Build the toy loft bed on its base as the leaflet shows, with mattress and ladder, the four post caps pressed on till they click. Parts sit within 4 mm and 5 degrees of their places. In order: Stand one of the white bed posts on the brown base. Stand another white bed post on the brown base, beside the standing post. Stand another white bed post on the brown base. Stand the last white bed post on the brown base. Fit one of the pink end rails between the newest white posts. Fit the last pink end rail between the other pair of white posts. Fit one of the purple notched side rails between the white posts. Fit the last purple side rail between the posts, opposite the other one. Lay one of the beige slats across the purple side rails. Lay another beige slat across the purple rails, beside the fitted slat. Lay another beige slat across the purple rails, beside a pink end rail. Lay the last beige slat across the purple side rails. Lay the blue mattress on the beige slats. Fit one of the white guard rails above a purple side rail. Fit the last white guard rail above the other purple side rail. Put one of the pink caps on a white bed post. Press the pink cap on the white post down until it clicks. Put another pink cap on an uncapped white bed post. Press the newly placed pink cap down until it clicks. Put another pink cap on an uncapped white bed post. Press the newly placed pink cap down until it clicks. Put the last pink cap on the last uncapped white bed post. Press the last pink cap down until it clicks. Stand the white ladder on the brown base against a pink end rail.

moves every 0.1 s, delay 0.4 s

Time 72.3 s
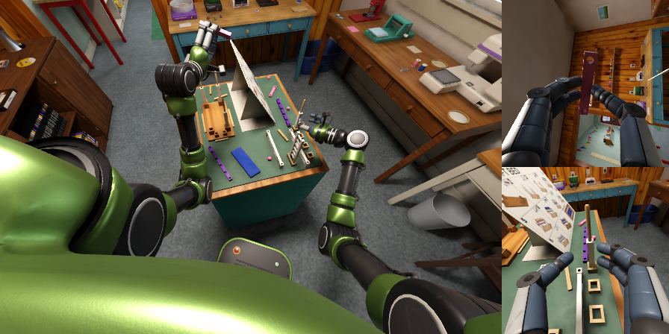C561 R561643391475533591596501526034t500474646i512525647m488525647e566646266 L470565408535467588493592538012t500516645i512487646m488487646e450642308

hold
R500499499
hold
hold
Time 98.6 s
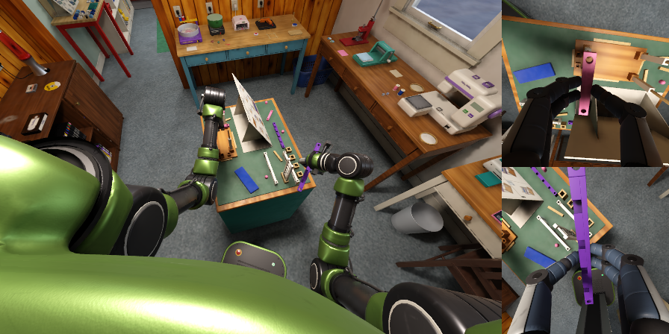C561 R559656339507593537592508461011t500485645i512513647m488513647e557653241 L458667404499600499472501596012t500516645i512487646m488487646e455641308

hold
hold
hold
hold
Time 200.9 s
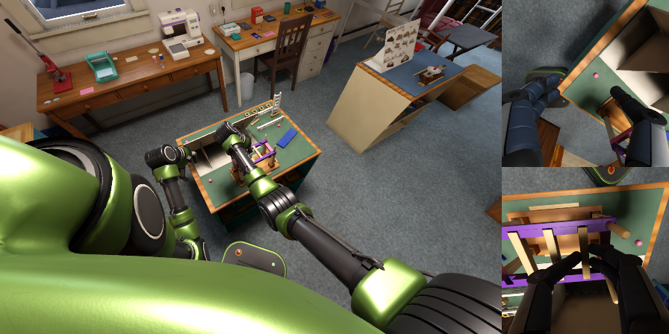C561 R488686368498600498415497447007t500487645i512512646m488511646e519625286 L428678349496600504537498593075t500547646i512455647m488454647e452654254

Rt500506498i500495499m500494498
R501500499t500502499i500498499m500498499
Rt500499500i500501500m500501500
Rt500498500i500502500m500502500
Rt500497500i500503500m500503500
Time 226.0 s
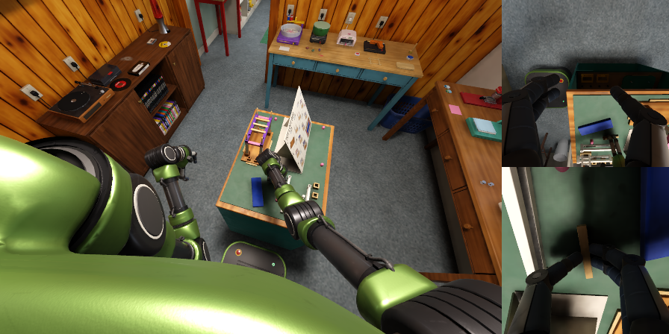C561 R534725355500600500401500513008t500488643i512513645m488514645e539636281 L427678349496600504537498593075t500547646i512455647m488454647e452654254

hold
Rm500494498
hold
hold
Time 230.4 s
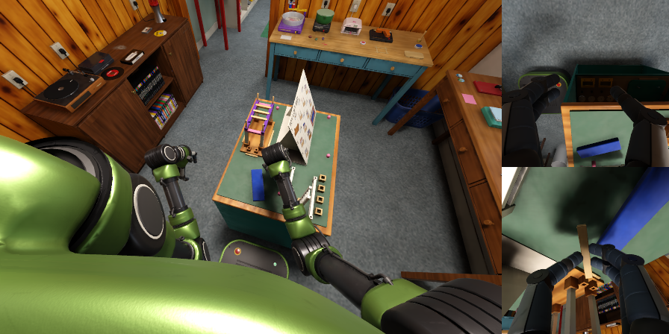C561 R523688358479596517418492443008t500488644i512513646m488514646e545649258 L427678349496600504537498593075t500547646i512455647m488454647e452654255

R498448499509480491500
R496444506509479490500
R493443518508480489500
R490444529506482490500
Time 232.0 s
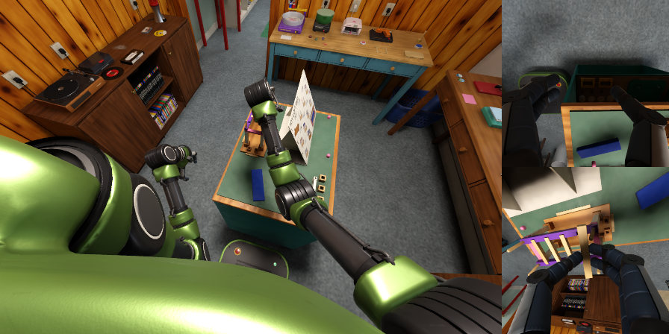C561 R510642398498598521458519411008t500488644i512513646m488514646e532624293 L427678348495600504537498593075t500547646i512455647m488454647e452654254

R498524500
hold
hold
hold
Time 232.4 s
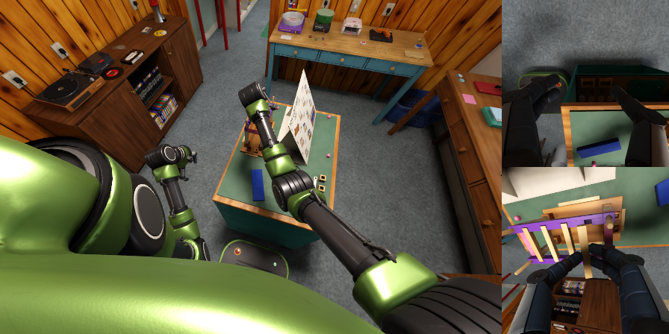C561 R506652405500598521466520408008t500488644i512513646m488514646e529618297 L427678348495600504537498593075t500547646i512455647m488454647e452654254

hold
hold
hold
hold
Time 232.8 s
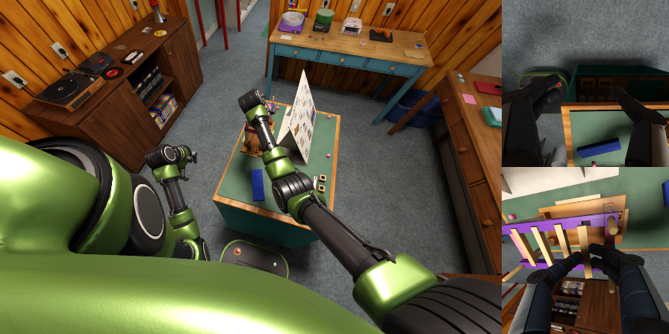C561 R505657405500598522467521408008t500488644i512513646m488514646e529620296 L427678348496600504537498593075t500547646i512455647m488454647e452654254

hold
R499501498500500497500
R498503497501501495500
R498504497
R500505498
R503504498
R504502498500500499500
R504501498499500498500
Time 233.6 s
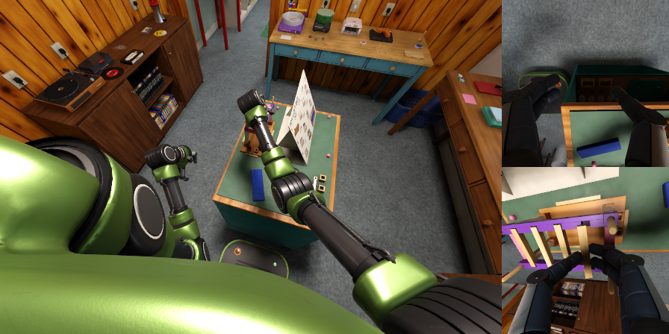C561 R505657405503597522467522408008t500488644i512513646m488514646e528619296 L427678348495600504537498593075t500547646i512455647m488454647e452654254

R502500498499500496500
R499500496t500507497m500495498
R498500495499500498500
R499500496498500500500
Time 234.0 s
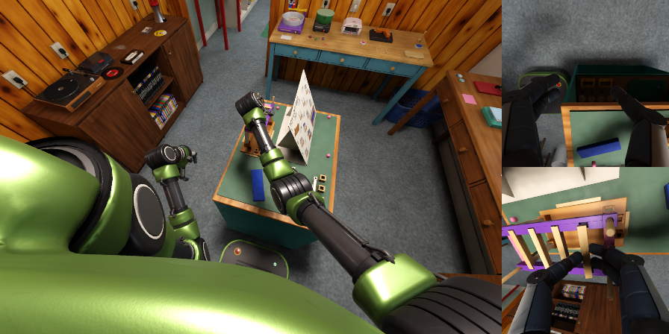C561 R505659405505597523467523408008t500488644i512513646m488514646e528620296 L427678348496600504537498593075t500547646i512455647m488454647e452654254

R500500498495500501500
R501502501490500503500
R501502504486500504500
R501502504485500505500
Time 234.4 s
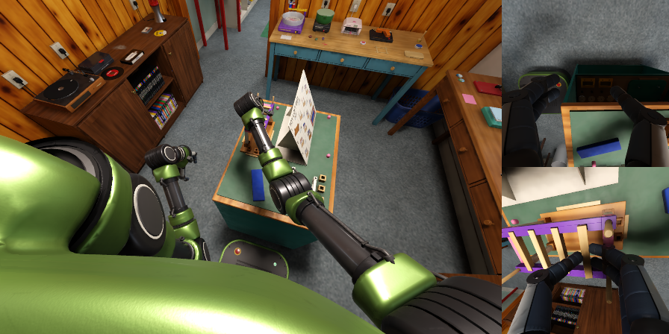C561 R505659404508597522468523408007t500488644i512513646m488514646e527619296 L427678348496600504537498593075t500547646i512455647m488454647e452654254

R502502503487500505500
R502502501491500503500
R502502499494500502500
R501501499
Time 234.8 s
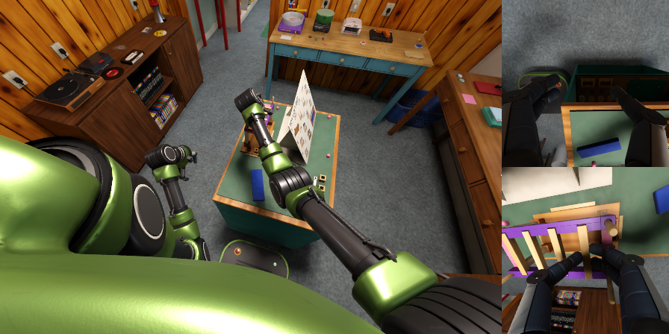C561 R505660404507599515468516407007t500488644i512513646m488514646e527614300 L427678349495600504537498593075t500547646i512455647m488454647e452654254

hold
hold
hold
hold
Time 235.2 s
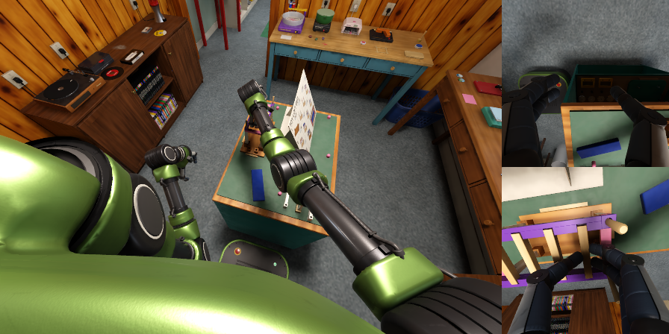C561 R505661405502600499467500406007t500489644i512513646m488514646e527604307 L427678348496600504537498593075t500547646i512455647m488454647e452654254

Rt500503499i500497499m500497499
Rt500499500i500499500m500499500
Rt500498500i500502500m500502500
Rt500498500i500503500m500503500
hold
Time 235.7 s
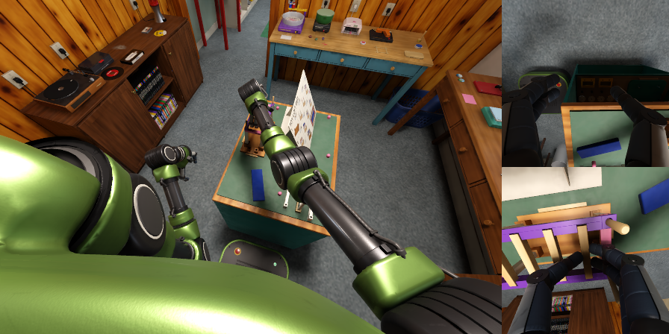C561 R505662405502600498467499406007t500489644i512513646m488514646e527602308 L427678348496600504537498593075t500547646i512455647m488454647e452654254

Rt500499500
R501499498t500497500i500502500
Rt500496501m500501500
Ri500502501m500501501
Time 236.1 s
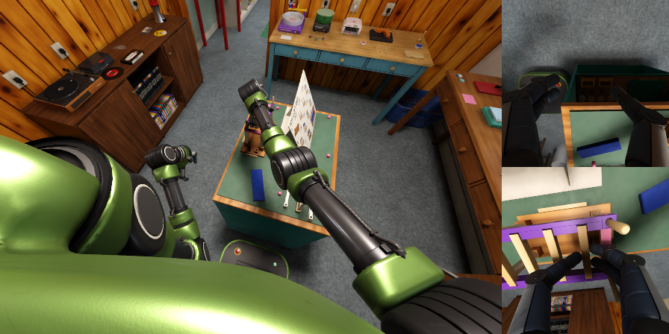C561 R505662405502600498467499406011t500486644i512515646m488515646e527602308 L427678348496600504537498593075t500547646i512455647m488454647e452654254

Rt500497502m500501501
Rt500498501m500501501
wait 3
R501498498
hold
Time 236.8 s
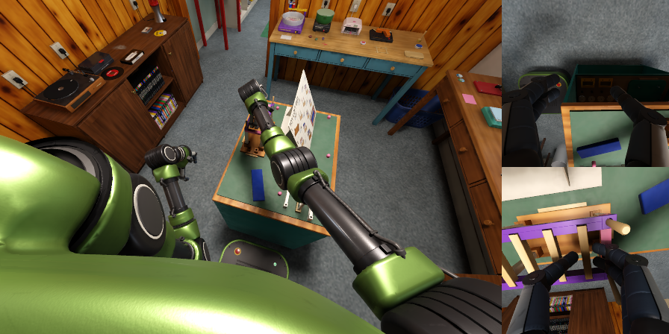C561 R505662405502600498467499406020t500481646i512518647m488518647e527603307 L427678348496600504537498593075t500547646i512455647m488454647e452654254

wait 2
R500488499 L509500498500504500500
R501476499t500496500i500504500m500504500 L519501497500508500500
R505463500501502500500t500493500i500507500m500507500 L534502495499514500500
R512456500501504501500 L545502493499518500500
R524451502501508503500 L555502492498522500500
R535450504501511504500 L561503492498525500500
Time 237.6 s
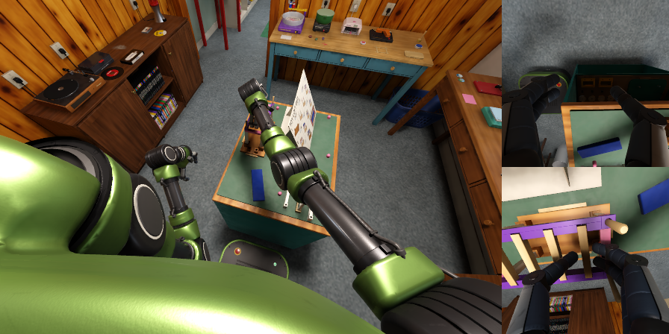C561 R505660405502600498467499406021t500480646i512518647m488518647e527603307 L429678348496600504539498592075t500547646i512455647m488454647e452654254

R545452505501513505500 L565504492498526499500
R551457505501515505500 L566504492498527499500
R557465504500514505500 L566504491498527499500
R561473502500513504500 L565503491498527499500
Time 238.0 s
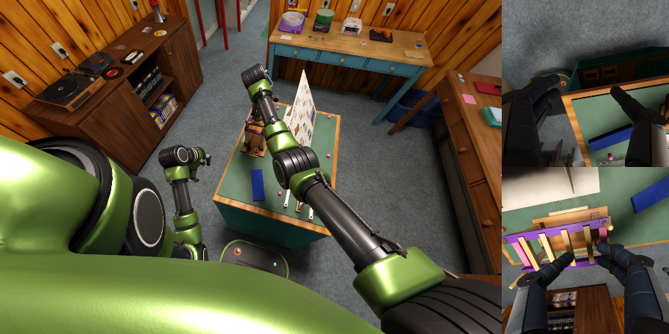C561 R510646406500600500462500408034t500474646i512525647m488525647e529603308 L444679347496600504558500582075t500547646i512455647m488454647e452653251

R565481500499512503500 L565503491498527498500
R566489498498511502500 L566503492498527498500
R567496496498510502500 L566503492499527498500
R568500496498509501500 L565504492499527498500
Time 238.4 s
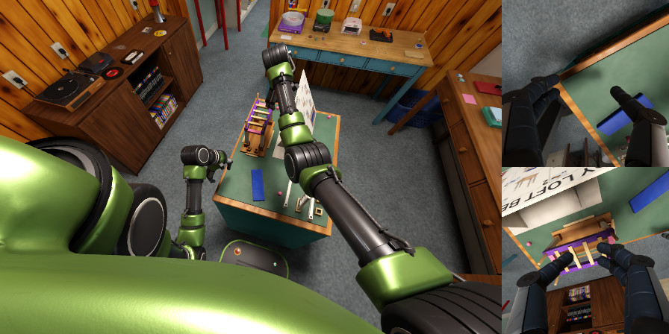C561 R527632408494600501447498415034t500474646i512525647m488525647e536601311 L466681344496600502580502560075t500547646i512455647m488454647e449653251

R568505494497508501500 L560506492499525498500
R567508494497507500500 L554509493499522498500
R566511493497507499500 L540513495499516499500
R565513492498507498500 L527516497499511499500
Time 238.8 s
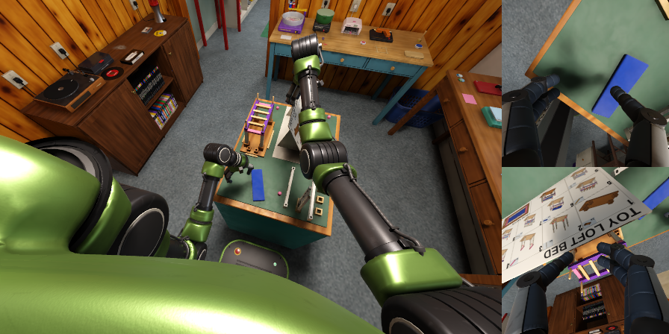C561 R549629408491600500437495423034t500474646i512525647m488525647e547601313 L487682342498600501595502532075t500547646i512455647m488454647e448654256

R564517491499507498500 L514513498
R563519490499507497500
R563521490499507497500
R562523489500508496500
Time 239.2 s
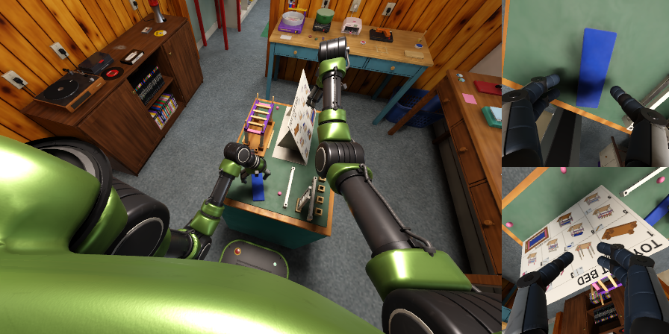C561 R571632406491600498430492429034t500474646i512525647m488525647e558601313 L504686340499600500600501508075t500547646i512455647m488454647e450654263

R561525489500508496500
R560527489501508496500
R558526489501507496500
R554526489501507496500
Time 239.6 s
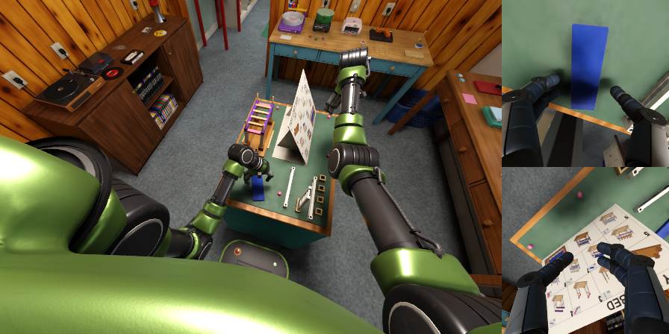C561 R593638404493600497425493435034t500474646i512525647m488525647e568602311 L506688339499600500600501505075t500547646i512455647m488454647e451654264

R544522490501506496500
R533517492501504496500
R519509495
R508504497
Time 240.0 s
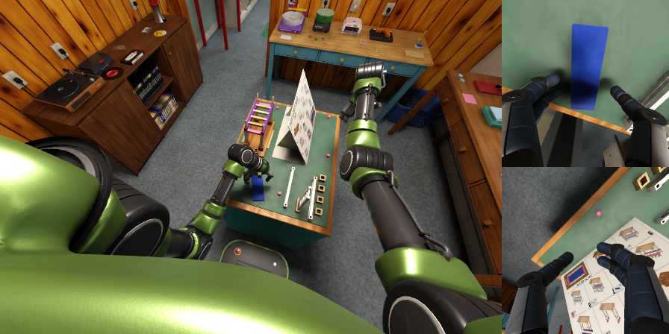C561 R613648400497600497419496442034t500474646i512525647m488525647e576603309 L506688339500600500600500505075t500547646i512455647m488454647e450654264

hold
hold
hold
hold
